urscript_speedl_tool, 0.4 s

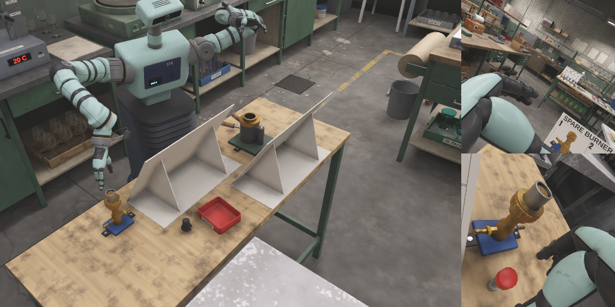R -423 885 989, 1 100 1, -16 1 -99, 50, tips 13 -5 105, 13 79 107, 5 37 62. L 90 610 1599, 14 20 -97, -99 6 -13, 81, tips 13 10 103, 18 -89 104, 3 -89 105. Base. Camera 1000, 0 62 79, 100 0 0

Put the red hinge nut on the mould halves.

speedl(in_tool([-0.001, 0.007, 0.033, 0.00, 0.00, 0.00]), a=5) # right
rq_move(97) # right
set_thumb([0.000, 0.000, 0.000]) # right
set_index([0.000, 0.000, 0.000]) # right
set_middle([0.000, 0.000, 0.000]) # right
speedl(in_tool([0.000, 0.001, -0.001, 0.00, 0.00, 0.00]), a=5) # left
rq_move(0) # left
set_thumb([0.000, 0.000, 0.000]) # left
set_index([0.000, 0.000, 0.000]) # left
set_middle([0.000, 0.000, 0.000]) # left
set_base([0.000, 0.000, 0.000])
